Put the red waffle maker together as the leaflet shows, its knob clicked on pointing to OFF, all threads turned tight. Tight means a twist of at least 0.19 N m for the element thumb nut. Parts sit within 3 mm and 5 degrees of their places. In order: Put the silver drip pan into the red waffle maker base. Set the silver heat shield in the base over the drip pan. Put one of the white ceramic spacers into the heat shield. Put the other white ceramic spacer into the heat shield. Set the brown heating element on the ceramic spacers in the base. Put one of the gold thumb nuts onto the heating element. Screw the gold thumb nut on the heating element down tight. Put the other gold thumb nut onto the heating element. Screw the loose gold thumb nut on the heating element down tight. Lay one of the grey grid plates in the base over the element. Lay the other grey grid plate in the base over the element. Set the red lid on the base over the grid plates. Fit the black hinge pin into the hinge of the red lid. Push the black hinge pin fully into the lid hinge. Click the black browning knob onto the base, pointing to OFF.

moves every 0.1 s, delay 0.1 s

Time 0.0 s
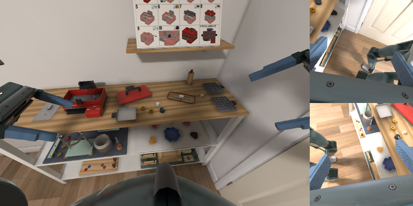C542 R557540297428566521504474596110e629560249 L442560300579559514525489404110e370568236 E504543

hold
E500493
E500479
E500469
E500473
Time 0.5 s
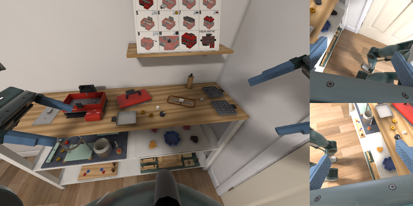C540 R557541297428566521504474596110e629561248 L442561299579559514525489404110e370569236 E504540

hold
hold
hold
hold
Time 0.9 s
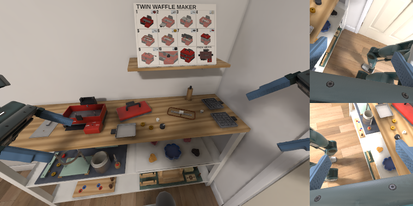C535 R557543296428566521504474596110e629563248 L442562299579559514525489404110e370571235 E504536

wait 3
B502502501
B505506503
B509511506
B513517509
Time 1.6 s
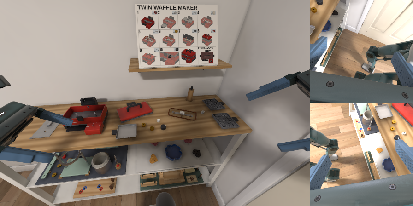C535 R556543296428566521504474596110e630563247 L441562299579559514525489404110e370571235 E504536

B516522511
B519525512
B522529514
B524532516
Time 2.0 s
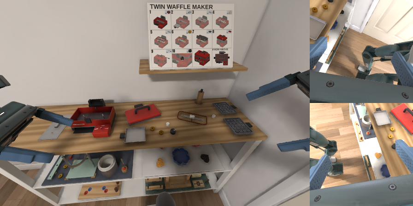C535 R556543296428566521504474596110e631563246 L442562299579559514525489404110e372571234 E504536

B526534518
B527535518
B528537519
B528537519
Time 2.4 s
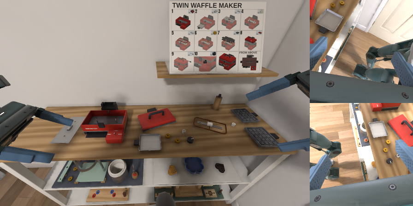C535 R556543296428566521504474596110e631563245 L441562299579559514525489404110e372571234 E504536

B527536518
B526534517
B524532517
B522530515
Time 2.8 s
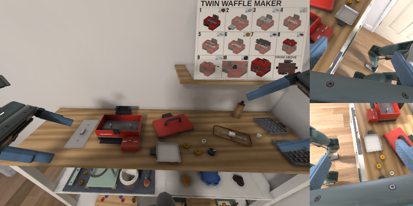C535 R557543296428566521504474596110e631563245 L442562299579559514525489404110e372571234 E504536

B520526513
B517522511
B513517509
B510513507
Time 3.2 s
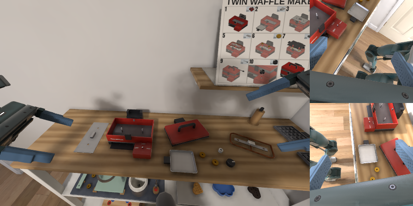C535 R557543296428566521504474596110e630563246 L442562299579559514525489404110e371571234 E504536

B506508504
hold
hold
L501502499500500500460
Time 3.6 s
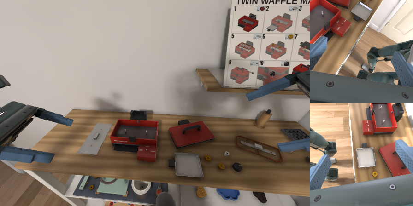C535 R557543296428566521504474596110e629563248 L442562299579559514525489404110e370571235 E504536

L499516497502500502460
L499531495504501504460
L509544496505501504460
L521550501506501504465
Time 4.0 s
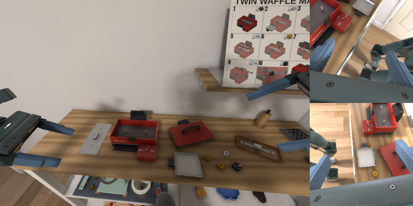C535 R557543296428566521504474596110e629563248 L442572297577561516525494403082e373575231 E504536

L534545508505501502500
L542537514503501500500e491487517
L541525515502500499500e484474530
L536516514501499499500e488477537
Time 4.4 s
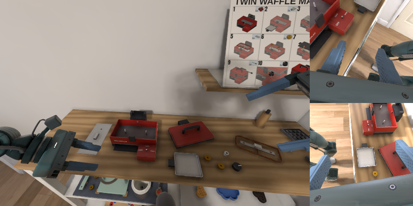C535 R557543296428566521504474596110e629563248 L458590301577561518523500403052e373577231 E504536

L532513514501499499500e501503534
L535513516501498498500e519535533
L543514519500498497500e532550536
L549516520500500498500e540549540
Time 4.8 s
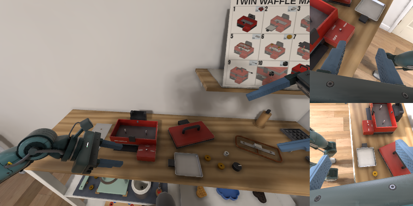C535 R556542296428566521504474596110e629563248 L474596307578559520524501403052e374579246 E504536

L553517520500501501500e544539545
L554519519500502507500
L553520517500505515500
L548519513499508522500
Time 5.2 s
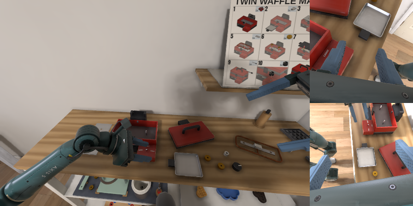C535 R557543296428566521504474596110e629563248 L498604315575564517520503402052e394597265 E504536

L540516507498510527500
L530513502497512529500
L521511499496513528500
L514514497496511523500
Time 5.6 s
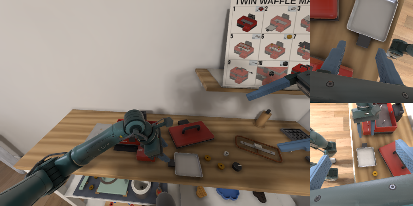C535 R556543296428566521504474596110e629563248 L514611317545589505502504400052e420595291 E504536

L509520497497507516500
L505519498498504509500
hold
L500502500
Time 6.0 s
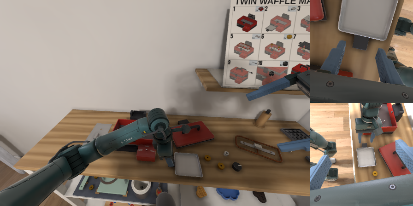C535 R556543296428566521504474596110e629563248 L517618316525597498491500400052e434590299 E504536

hold
hold
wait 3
L500500501
hold
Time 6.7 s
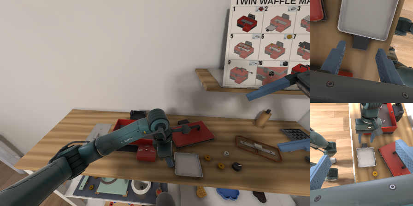C535 R557543296428566521504474596110e629563248 L517618316526597498491500400052e434591299 E504536

hold
hold
L502512499e501507495
L503524498e501511491
L503526498
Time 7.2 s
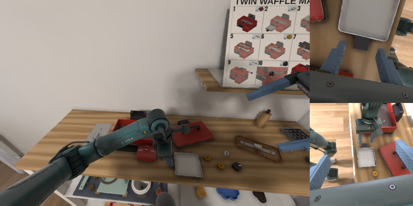C535 R556542296428566521504474596110e629563248 L518620316526597498491500400052e434592298 E504536

L502521500
L501513500
hold
hold
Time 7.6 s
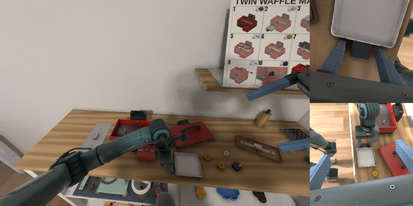C535 R557543296428566521504474596110e629563248 L519629316526597498491500400052e434595295 E504536

L500500500500500500460
L500500500500500500460
L500500500500501500460
L500500500500500500460
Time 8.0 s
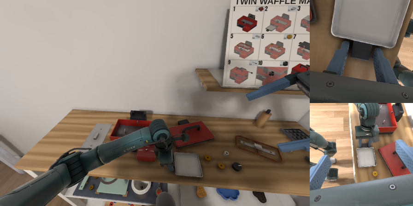C535 R557543296428566521504474596110e629563248 L519629316526597498491500400037e434595295 E504536

L500500500500500500500
hold
L499498499
L496487497
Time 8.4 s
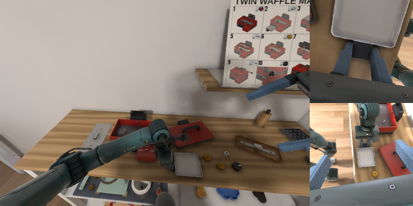C535 R557543296428566521504474596110e629563248 L518629316526597498491500400029e434595296 E504536

L490477493
L474480483501500500500
L458490473
L450496470501499500500e451505477
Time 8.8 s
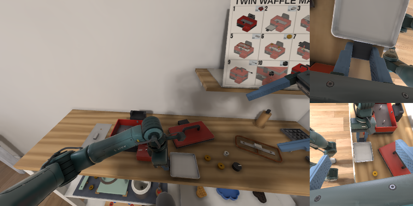C535 R556543296428566521504474596110e629563248 L510622310526597499491502400029e428593296 E504536

L449497471
L447497474500498500500
L445496478500496500500
L443496484500494500500
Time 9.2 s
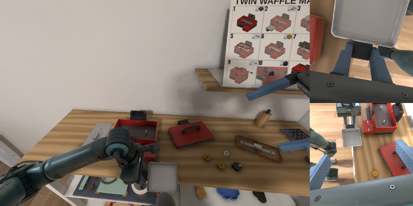C535 R557542296428566521504474596110e629563248 L487620299527596501494503400029e406593285 E504536

L442496490500493501500
L441495496500491501500
L441494502500489500500
L442494507500488500500
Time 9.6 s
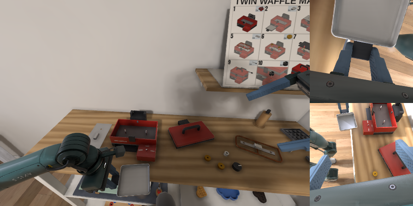C535 R557542296428566521504474596110e629563248 L461618295526596504506503400029e381579268 E504536

L443494511500485501500
L450496513499479501500
L461498513499473501500
L479502510499470502500
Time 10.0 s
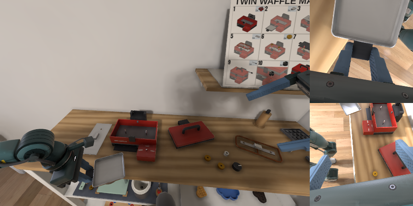C535 R556542296428566521504474596110e629563248 L439617300523597510533502406029e366551252 E504536

L497505505498470502500
L512507501499469501500
L520507500500469500500
L528508499500469500500
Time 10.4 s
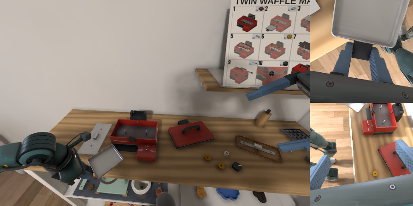C535 R557542296428566521504474596110e629563248 L439619302515597517572501431029e367553252 E504536

L534509498500469500500
L538510497501470499500
L537511498502471499500
L530513501502477499500
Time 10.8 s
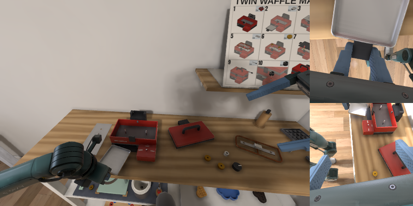C535 R557542296428566521504474596110e629563248 L454623301506597523596501471029e378579261 E504536

L520514504502485499500
L510510503501493499500
hold
L500500500500500500500
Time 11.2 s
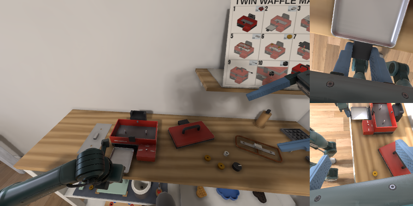C535 R557542296428566521504474596110e629563248 L461627302502597526599500490029e390593265 E504536

hold
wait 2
L500500503
L500501505499500500500
L500501505
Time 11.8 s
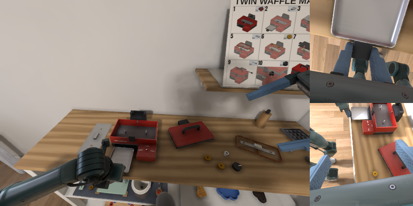C535 R557542296428566521504474596110e629563248 L461628303502597526599500490029e390593266 E504536

L499501505498500500500
L499501506
L500501506
L500502505
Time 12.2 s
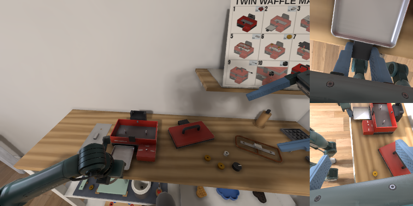C535 R556543296428566521504474596110e629563248 L461628306503597525599500490029e391593267 E504536

L500502505
L500501505499500500500
L500501505
L501501506
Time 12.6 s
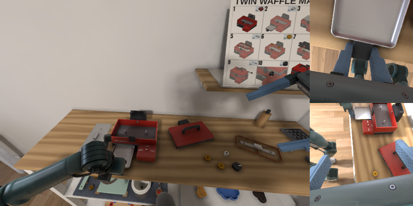C535 R556543296428566521504474596110e629563248 L461628308503597525599500490029e391593268 E504536

L501501506
L500501506
L500501505
L500501503
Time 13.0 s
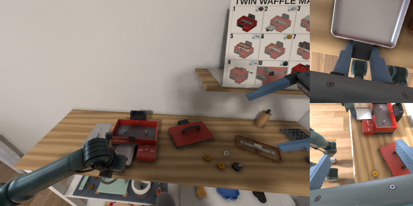C535 R556543296428566521504474596110e629563248 L462628311503597525599500489029e392593269 E504536

hold
hold
L500501510500500500500
L501501520
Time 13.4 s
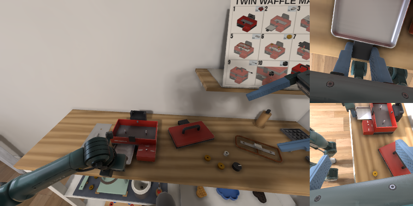C535 R556542296428566521504474596110e629563248 L462628311503597525599500489029e392593270 E504536

L501501523
L501502523500499500500
L501502523
L500502523500499500500
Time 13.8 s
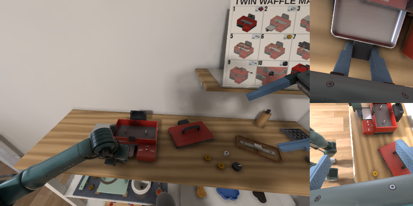C535 R556542296428566521504474596110e629563248 L463628321503597525599500489029e395593274 E504536

L500502523
L500502521
L499502513
hold
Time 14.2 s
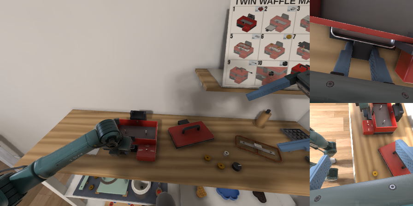C535 R556543296428566521504474596110e629563248 L463628330503597525599500489029e398593278 E504536

hold
L498502501
hold
L499502503501499500500
L499502505501498499500
L500501506501498499500
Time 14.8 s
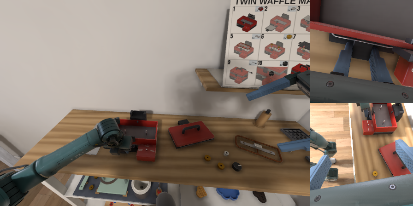C535 R556543296428566521504474596110e629563248 L464628331503596526599500489029e399593279 E504536

L500501506
L499501506
L499501505
L499501505
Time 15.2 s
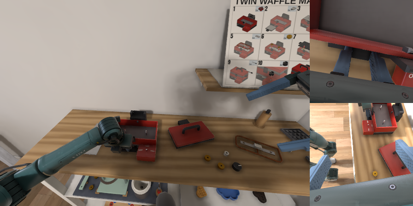C535 R556542296428566521504474596110e629563248 L464628333503596527599500490029e400593280 E504536

L499501506
L500500500500500500500
L499501500
hold
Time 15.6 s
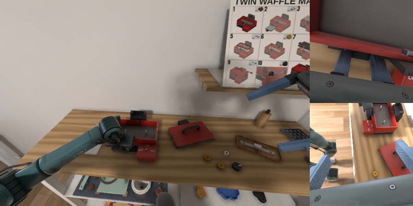C535 R556542296428566521504474596110e629563248 L464628334503596526599500490029e400593280 E504536

hold
hold
hold
L500500500
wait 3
L500500500500500500517
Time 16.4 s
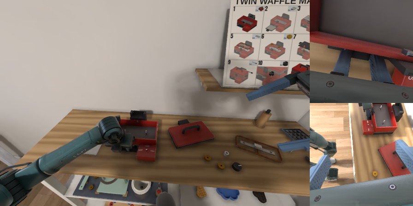C535 R556542296428566521504474596110e629563248 L464628334503596526599500490029e400593280 E504536

hold
hold
L500500500
hold
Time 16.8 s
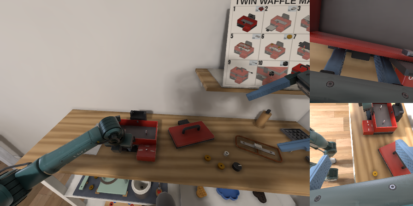C535 R557542296428566521504474596110e629563248 L464628334503596526599500490046e400593280 E504536

L500491494500499500500
L500478487e495493503
L493473484499499499500e484483503
L482477485e476480496
